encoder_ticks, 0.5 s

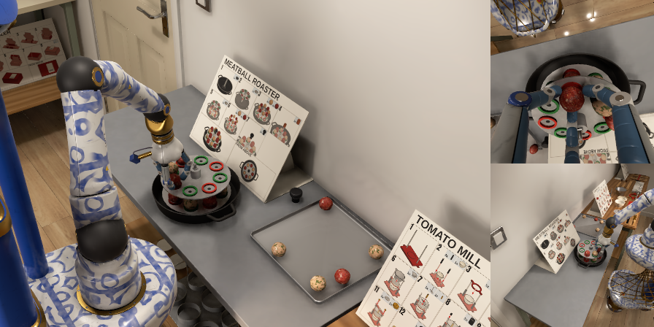R joints -74 26 -37 117 17 38 -21, 383 271 103, 12 -2 -99, 66 75 7, 37, tips 0 -27 146, 23 13 147, -23 13 147. Torso joints 514. Base. Camera -262 -990 1235, 46 65 -61, 82 -58 0
1205,2349,1627,3376,2241,2481,1813,37,0,-27,146,23,13,147,-23,13,147,514,0,0,2048

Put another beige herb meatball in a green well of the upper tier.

1199,2339,1621,3373,2232,2491,1819,45,0,-30,146,27,15,147,-26,15,147,514,0,0,2048
